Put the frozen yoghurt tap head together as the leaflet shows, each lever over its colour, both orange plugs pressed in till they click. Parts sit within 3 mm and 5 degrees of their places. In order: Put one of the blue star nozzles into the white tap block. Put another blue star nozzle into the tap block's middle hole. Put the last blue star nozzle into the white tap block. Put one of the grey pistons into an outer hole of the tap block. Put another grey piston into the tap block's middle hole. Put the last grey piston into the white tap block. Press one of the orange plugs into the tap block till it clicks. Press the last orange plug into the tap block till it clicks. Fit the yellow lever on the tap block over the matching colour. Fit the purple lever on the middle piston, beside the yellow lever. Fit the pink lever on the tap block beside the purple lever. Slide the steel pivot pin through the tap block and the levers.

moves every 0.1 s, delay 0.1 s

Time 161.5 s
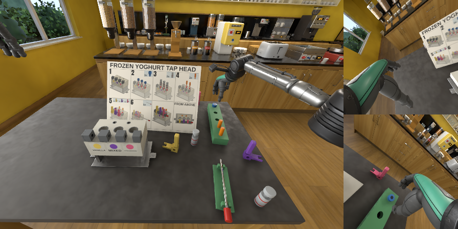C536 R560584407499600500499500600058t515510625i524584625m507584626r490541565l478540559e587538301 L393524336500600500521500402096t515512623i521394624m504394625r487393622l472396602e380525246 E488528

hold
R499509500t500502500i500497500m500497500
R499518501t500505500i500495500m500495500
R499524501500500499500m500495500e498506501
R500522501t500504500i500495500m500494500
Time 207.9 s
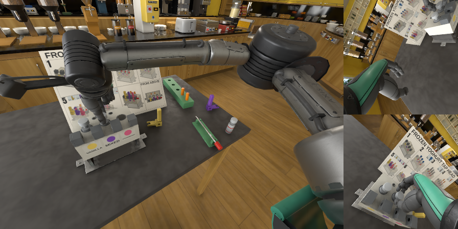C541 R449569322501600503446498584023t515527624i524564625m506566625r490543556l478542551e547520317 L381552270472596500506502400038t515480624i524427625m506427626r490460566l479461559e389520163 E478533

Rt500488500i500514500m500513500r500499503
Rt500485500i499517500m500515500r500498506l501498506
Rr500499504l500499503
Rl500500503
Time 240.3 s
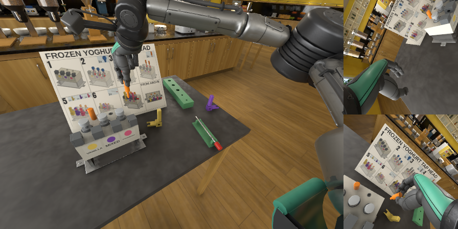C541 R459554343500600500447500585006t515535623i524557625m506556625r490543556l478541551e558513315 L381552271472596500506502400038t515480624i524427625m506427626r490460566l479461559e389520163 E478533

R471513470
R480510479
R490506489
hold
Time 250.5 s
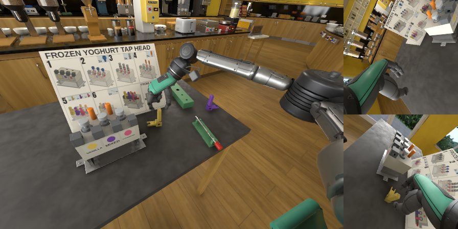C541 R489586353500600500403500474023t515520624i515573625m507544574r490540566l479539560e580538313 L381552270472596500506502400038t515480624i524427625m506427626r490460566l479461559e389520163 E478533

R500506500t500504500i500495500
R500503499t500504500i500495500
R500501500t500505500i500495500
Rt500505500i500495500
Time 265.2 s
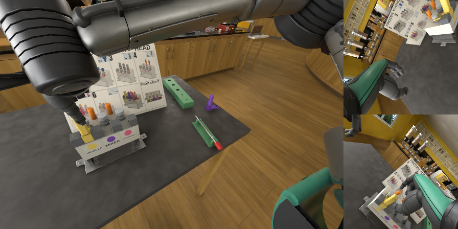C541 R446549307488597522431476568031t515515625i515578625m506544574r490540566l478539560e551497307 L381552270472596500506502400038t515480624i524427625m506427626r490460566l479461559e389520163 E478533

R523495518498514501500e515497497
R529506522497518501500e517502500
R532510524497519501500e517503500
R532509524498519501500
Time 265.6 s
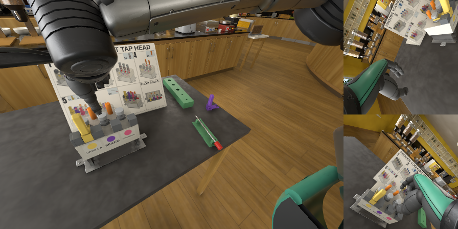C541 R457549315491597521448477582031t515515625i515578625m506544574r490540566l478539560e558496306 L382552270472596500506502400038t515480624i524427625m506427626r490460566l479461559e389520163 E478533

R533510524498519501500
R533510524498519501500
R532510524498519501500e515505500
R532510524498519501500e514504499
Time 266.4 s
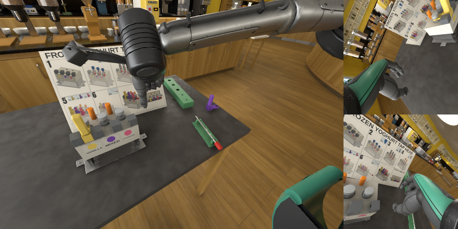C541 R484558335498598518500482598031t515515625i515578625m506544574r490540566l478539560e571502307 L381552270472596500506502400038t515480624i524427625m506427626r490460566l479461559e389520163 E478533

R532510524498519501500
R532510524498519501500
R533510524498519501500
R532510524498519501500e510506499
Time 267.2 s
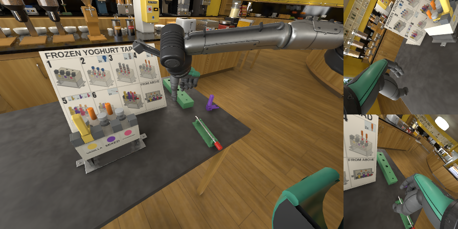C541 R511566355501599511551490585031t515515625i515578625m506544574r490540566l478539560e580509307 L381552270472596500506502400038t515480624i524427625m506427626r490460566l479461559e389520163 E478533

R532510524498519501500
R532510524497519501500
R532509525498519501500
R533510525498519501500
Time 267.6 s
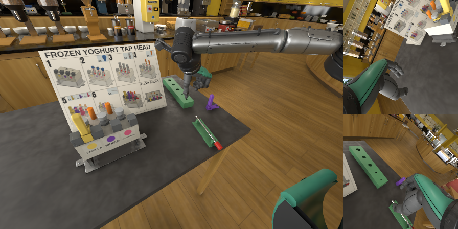C541 R524570365502600507573494568031t515515625i515578625m506544574r490540566l478539560e582512307 L381552270472596500506502400038t515480624i524427625m506427626r490460566l479461559e389520163 E478533

R533510525498519501500e499506503
R533510524498519501500e497504503
R532509524498519502500
R532511524498519501500
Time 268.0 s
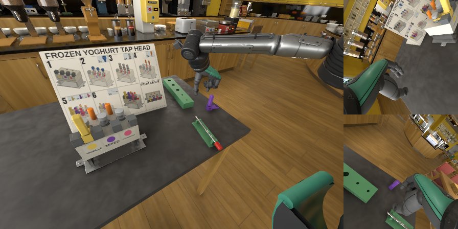C541 R538575375501600503589497546031t515515625i515578625m506544574r490540566l478539560e581515309 L381552270472596500506502400038t515480624i524427625m506427626r490460566l479461559e389520163 E478533

R532509524498518501500
R528508521498516501500
R521506516499512501500
R513504509499507500500
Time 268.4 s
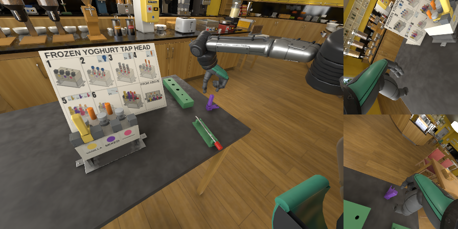C541 R549578384500600500597500525031t515515625i515578625m506544574r490540566l478539560e578518311 L381552270472596500506502400038t515480624i524427625m506427626r490460566l479461559e389520163 E478533

R506502503500503500500
hold
R500499500
hold
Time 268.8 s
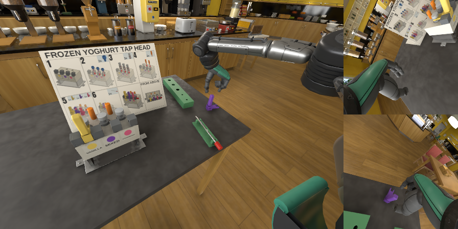C541 R550579385500600500597500523031t515515625i515578625m506544574r490540566l478539560e578519311 L381552270472596500506502400038t515480624i524427625m506427626r490460566l479461559e389520163 E478533

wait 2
R502508501t500505500i500495500
R503517501e499503502
R503521501t500505500i500495500
R501517501t500505500i500495500
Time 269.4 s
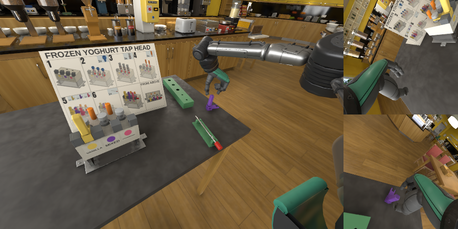C541 R551584385500600500597500523024t515520625i515574625m506544574r490540566l478539560e577520312 L381552270472596500506502400038t515480624i524427625m506427626r490460566l479461559e389520163 E478533

R500512500t500505500
R500506500t500505500i500495500
Rt500505500i500495500
Rt500505500i500495500
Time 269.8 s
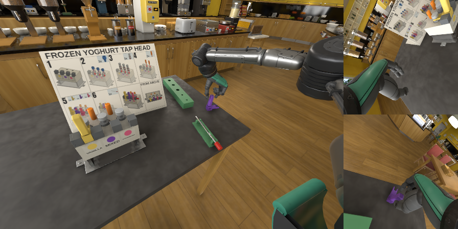C541 R551588386500600500597500523015t515526625i515568625m506544574r490540566l478539560e577522312 L381552270472596500506502400038t515480624i524427625m506427626r490460566l479461559e389520163 E478533

Rt500505500i500495500
Rt500505500i500495500
Rt500505500i500495500
Rt500505500i501495500
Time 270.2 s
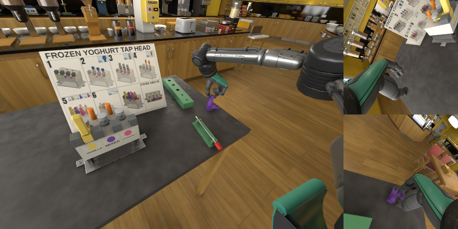C541 R551588386500600500597500523006t515532625i515562625m506544574r490540566l478539560e577522312 L381552270472596500506502400038t515480624i524427625m506427626r490460566l479461559e389520163 E478533

Rt500506500i501495500
Rt500503499i500498499
Rt500507498i500494498m500500499r500500499l501500499
Rt501511496i502490496m500500497r500500497l501500497
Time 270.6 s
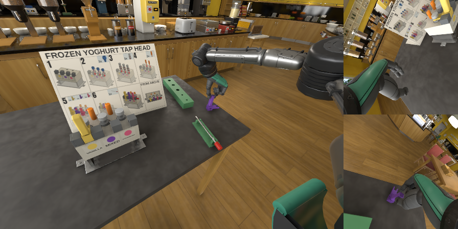C541 R551588386500600500597500523004t515534625i515561625m506544574r490540566l479539559e577522312 L381552270472596500506502400038t515480624i524427625m506427626r490460566l479461559e389520163 E478533

Rt501512496i502488496
Rt501512496i502488496m500500497r500500497l501500497
Rm500500497r500500497
R500497499m500500497l500500498
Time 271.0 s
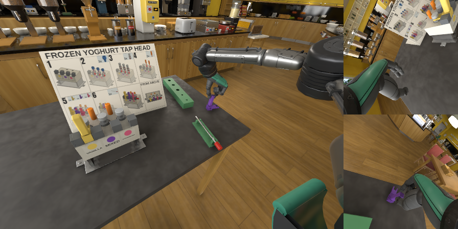C541 R551588386500600500597500523003t515534624i516560625m506544570r490540562l479540556e577522312 L381552270472596500506502400038t515480624i524427625m506427626r490460566l479461559e389520163 E478533

R500489499m500500497r500500497l500500498
R499480497
R495474491500497500500m500500497r500501497l500501498
R490473484500492500500
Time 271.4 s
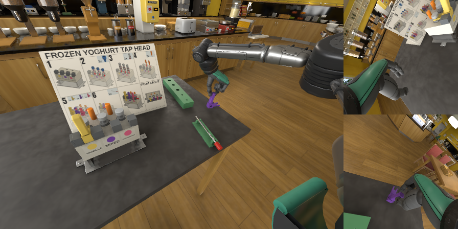C541 R550581384500600500597500524003t515534624i516560625m506544567r490540559l479540554e579519311 L381552270472596500506502400038t515480624i524427625m506427626r490460566l479461559e389520163 E478533

R485477474500487500500m500500497r500501498l500501498
R481483466500483500500e520488486
R478487461500481500500m500500497r500501499l500501499e520491486
R477488460499480500500
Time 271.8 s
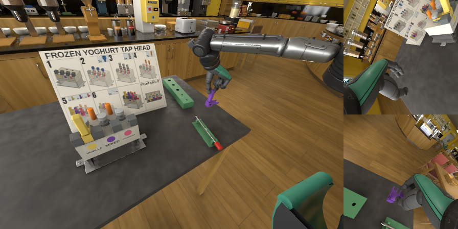C541 R543573372500600501589500545003t515534624i516560625m507545564r490541557l478541552e587515305 L381552270472596500506502400038t515480624i524427625m506427626r490460566l479461559e389520163 E478533

R477488460499481500500
R477489460499481500500m500501500r499501499l500500499
R476489460500481500500
R476489461500480500500e509495491
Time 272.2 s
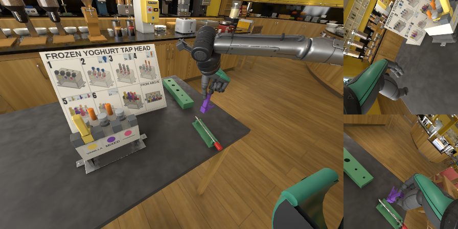C541 R534569355500600501574500567003t515535624i516560625m507545563r490542556l478542551e593515301 L381553271472596500506502400038t515480624i524427625m506427626r490460566l479461559e389520163 E478533

R477489461499480500500
R477488460499481500500
R477488460499481500500
R477488460500481500500
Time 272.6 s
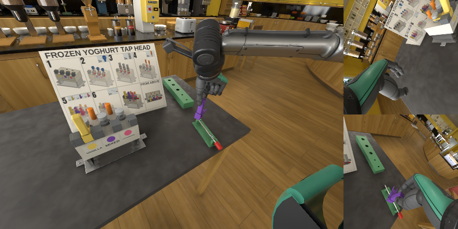C541 R524564339500600501553499585003t515535624i516560625m507545563r490543556l478542551e595513299 L381552270472596500506502400038t515480624i524427625m506427626r490460566l479461559e389520163 E478533

R477489461499481500500
R477489461499481500500e497489497
R475490463499480500500e495486498
R473490465500480500500
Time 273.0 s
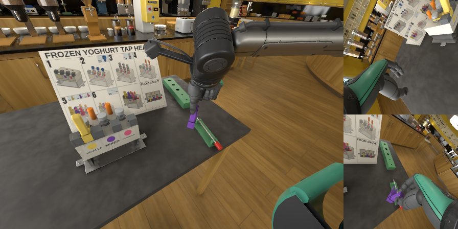C541 R515560323500600500528499596003t515535624i516560625m507545563r490543556l478542551e594509298 L381552270472596500506502400038t515480624i524427625m506427626r490460566l479461559e389520163 E478533

R471491468500481500500
R469493470499481500500
R466494474499480500500
R464495477499480501500e477487506
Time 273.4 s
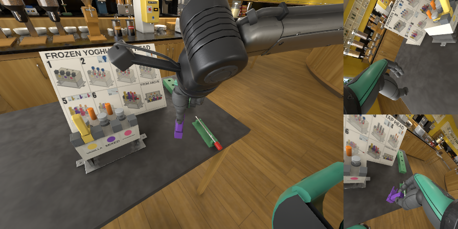C541 R502557311501600501500499600003t515535624i516560625m507545563r490543556l478542551e587503300 L381552271472596500506502400038t515480624i524427625m506427626r490460566l479461559e389520163 E478533

R461496479499481501500e473485506
R459497482499481501500
R457498485500481501500
R455499487500481501500
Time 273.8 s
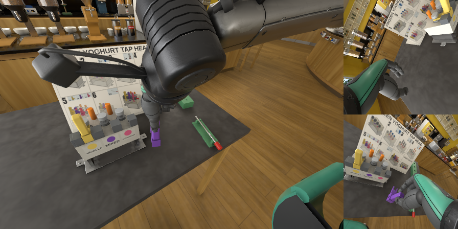C541 R486556303500600500474500596003t515535624i516560625m507545563r490543556l478542551e575498303 L381552270472596500506502400038t515480624i524427625m506427626r490460566l479461559e389520163 E478533

R455499488500481500500e467494508
R457499489500482500500e469495506
R465499491500485501500e476497504
R475499493499489501500t502511497
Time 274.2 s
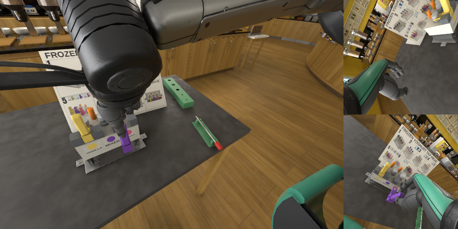C541 R469556298501600500451500587003t515535624i516560625m507545563r490543556l478542551e562496305 L381552270472596500506502400038t515480624i524427625m506427626r490460566l479461559e390520163 E478533

R487499497
hold
R500500501500500501500
hold
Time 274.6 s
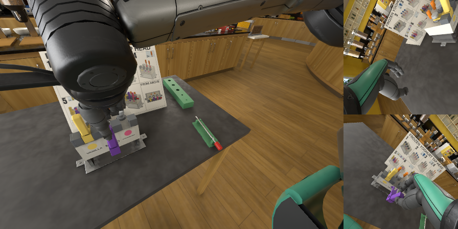C541 R466556297500600500446500584003t516534625i516560625m507545563r490543556l478542551e560496306 L381552270472596500506502400038t515480624i524427625m506427626r490460566l479461559e389520163 E478533

R500499500
hold
hold
R500500500
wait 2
R499500500502499500500
R497500501503498499500
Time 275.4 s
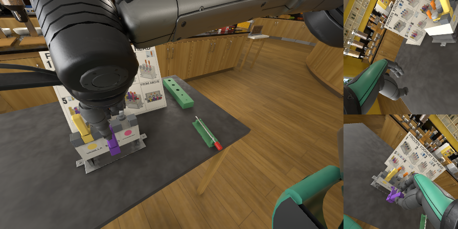C541 R465556297500600501446500584003t516534625i516560625m507545563r490543556l478542551e560496306 L381552270472596500506502400038t515480624i524427625m506427626r490460566l479461559e389520163 E478533

R497499502
R497499504
R497500506
R496500506
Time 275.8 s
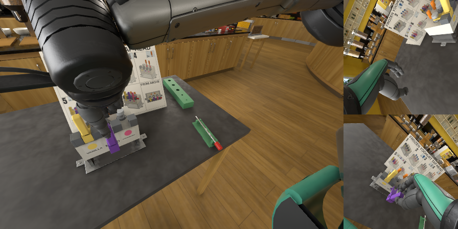C541 R464556299501600502445499583003t516534625i516560625m507545563r490543556l478542551e558496306 L381552270472596500506502400038t515480624i524427625m506427626r490460566l479461559e389520163 E478533

R496499506
R495499507
R493499511
R491500515
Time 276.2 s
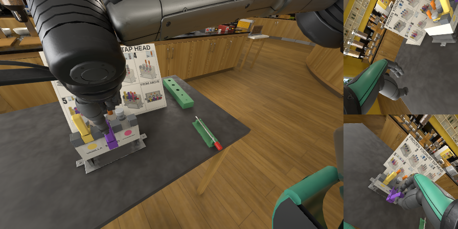C541 R462556302501600502445499583003t516534625i516560625m507545563r490543556l478542551e557497307 L381552271472596500506502400038t515480624i524427625m506427626r490460566l479461559e389520163 E478533

R490501517
R490501517
R490501515
R492501513e494500500
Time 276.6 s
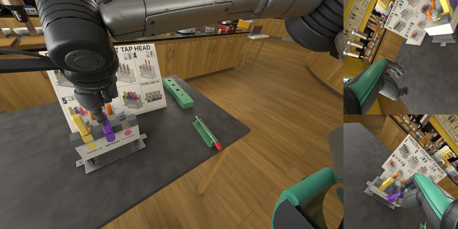C541 R458556308501600502445499584003t516534625i516560625m507545563r490543556l478542551e555499308 L381552270472596500506502400038t515480624i524427625m506427626r490460566l479461559e389520163 E478533

R493500511
R494499509
R496500506
R499501502
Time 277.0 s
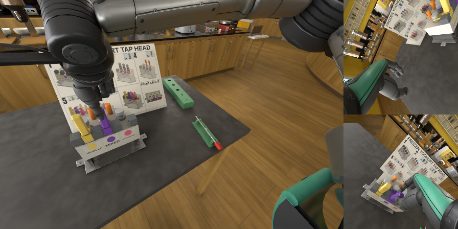C541 R455557312501600502445499583003t516534625i516560625m507545563r490543556l478542551e553499309 L381552270472596500506502400038t515480624i524427625m506427626r490460566l479461559e389520163 E478533

hold
hold
hold
Rt501506498i501494498
Rt501500500i500499500
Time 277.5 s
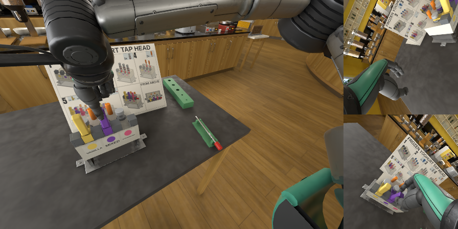C541 R455557312501600502445498583003t516534625i516560625m507545563r490543556l478542551e553499309 L381552270472596500506502400038t515480624i524427625m506427626r490460566l479461559e389520163 E478533

Rt500499500i500501500
Rt500499500i500502500
Rt500498500i500502500
Rt500497500i500503500
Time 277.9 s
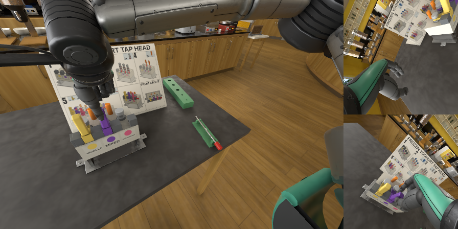C541 R455557312501600502445498583007t516532625i516563625m507545563r490543556l478542551e553499309 L381552270472596500506502400038t515480624i524427625m506427626r490460566l479461559e389520163 E478533

R500500500t499491500i499508500m500498503r500500503l501499503
Rt499491500m500499504r500499504l500499503
Rm500498507r500498507l501498506
Rm500499507l500499503
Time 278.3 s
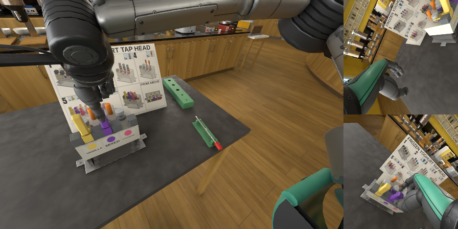C541 R455557312501600502445498584019t515523625i515570625m507544567r490541560l478540554e553499309 L381552270472596500506502400038t515480624i524427625m506427626r490460566l479461559e389520163 E478533

Rm500500506r500501503
Rr500500502l500500502
Rr500500502
Rm500500501r500499502
Rl501500502
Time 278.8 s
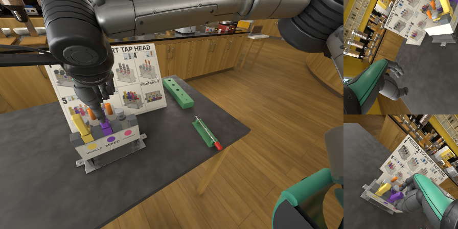C541 R455557312501600502445498584020t515522625i515571625m507543574r490540565l478539558e553499309 L381552270472596500506502400038t515480624i524427625m506427626r490460566l479461559e389520163 E478533

hold
R500495500r500500501
R500487500
R500478500
R500471500
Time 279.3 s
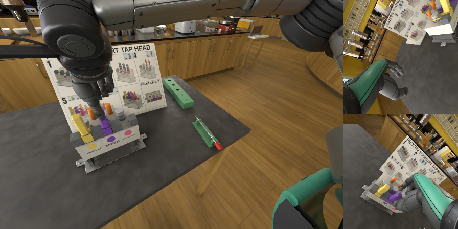C541 R455552312501600502445498584020t515522625i515571625m507543574r490540566l479539559e554498308 L381552270472596500506502400038t515480624i524427625m506427626r490460566l479461559e389520163 E478533

R501471500
R501475500
R501483500e501493495
hold
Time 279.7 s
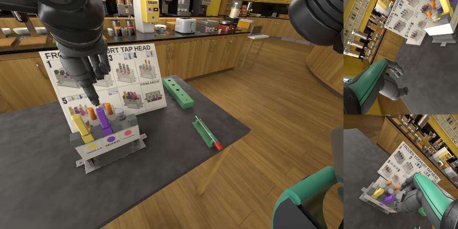C541 R455542313501600502445498584020t515522625i515571625m507543574r490540566l479539559e554495306 L381552270472596500506502400038t515480624i524427625m506427626r490460566l479461559e389520163 E478533

hold
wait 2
B499498504
B498495511
B496490520
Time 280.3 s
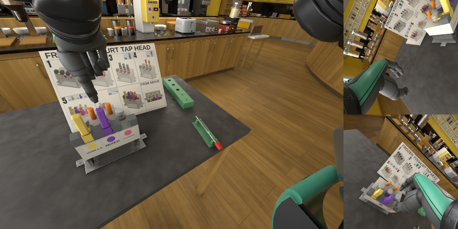C541 R455542312501600502445499584020t515522625i515571625m507543574r490540566l479539559e555495306 L381552270472596500506502400038t515480624i524427625m506427626r490460566l479461559e390520162 E478533

R501499499 B494486528
B493482537
B492478544
B490475552
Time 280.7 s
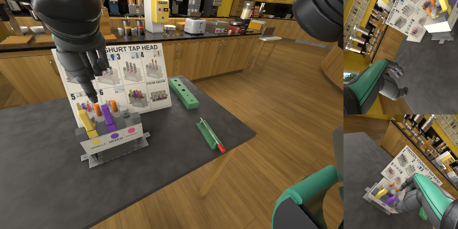C541 R455542312501600502445499584020t515522625i515571625m507543574r490540566l479539559e554495307 L381552270472596500506502400038t515480624i524427625m506427626r490460566l479461559e392520161 E478533

B489471558
B488468565
B487465570
B487463575
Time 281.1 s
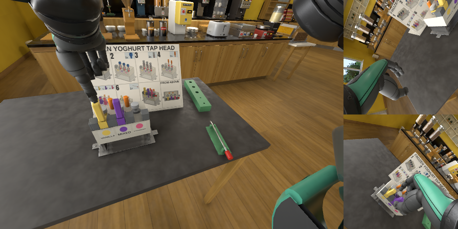C541 R455542312501600502445499584020t515522625i515571625m507543574r490540566l479539559e554495307 L381552270472596500506502400038t515480624i524427625m506427626r490460566l479461559e393520160 E478533

B486461579
B486459583
B485458585
B485457587
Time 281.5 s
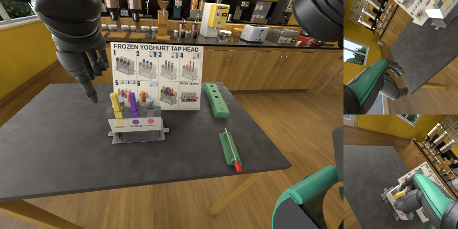C541 R455542312501600502445499584020t515522625i515571625m507543574r490540566l479539559e554495307 L381552270472596500506502400038t515480624i524427625m506427626r490460566l479461559e394520160 E478533

B485456588
B485456588
B485456587
B485457586
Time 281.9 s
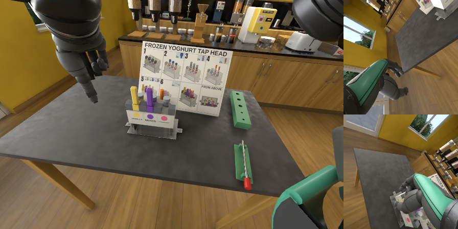C541 R455542312501600502445498584020t515522625i515571625m507543574r490540566l479539559e554495307 L381552270472596500506502400038t515480624i524427625m506427626r490460566l479461559e393520160 E478533

B486458584
B486461580
B487463576
B487465571
